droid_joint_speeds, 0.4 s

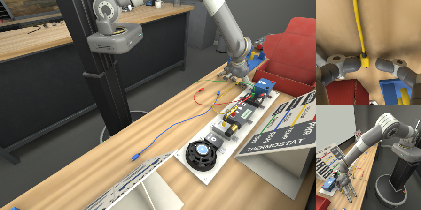R joints -23 69 -29 79 68 49 162, 762 136 828, 26 34 -90, -71 70 6, 22, tips 0 -24 158, 30 125 157, 0 22 160, -30 124 157. Torso joints 858. Base. Camera 544 -732 1356, -25 70 -67, 95 29 -5

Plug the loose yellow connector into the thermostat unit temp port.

[-0.02, -0.08, -0.04, 0.03, -0.08, 0.05, 0.04, 0.86, 0.000, 0.000, 0.000, 0.000, 0.000, 0.000, 0.000, 0.000, 0.000, 0.000, 0.000, 0.000, 0.000, 0.000, 0.000, 0.000]
